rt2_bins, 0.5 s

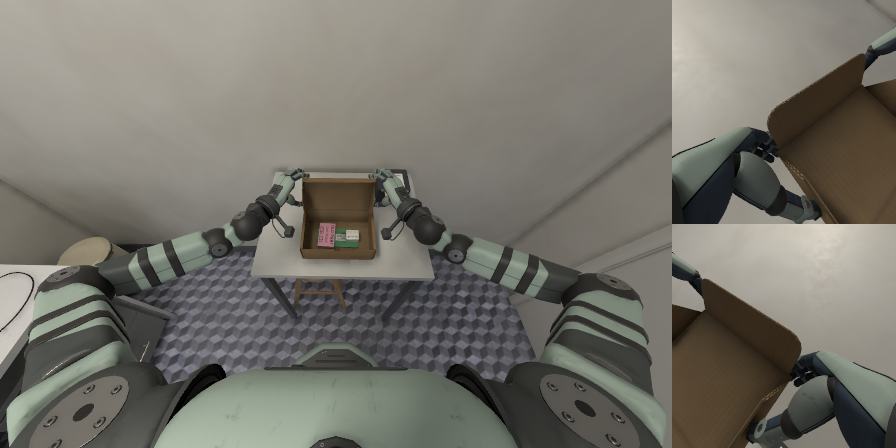R 570 -111 201, 60 45 -66, 68 15 72, 70, tips 14 -3 104, 17 80 105, 3 80 105, -10 80 102. L 573 97 201, 57 -46 -68, -69 19 -70, 70, tips 14 3 104, 18 -80 106, 3 -80 105, -10 -80 102. Base. Head 0 56. Camera 125 0 687, 56 0 -83, 0 -100 0

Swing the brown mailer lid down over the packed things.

0 106 138 119 99 100 151 44 126 129 128 128 128 128 128 128 128 128 128 128 105 119 119 156 99 103 79 127 126 128 128 128 128 128 128 128 128 128 128 128 128 128 128 128
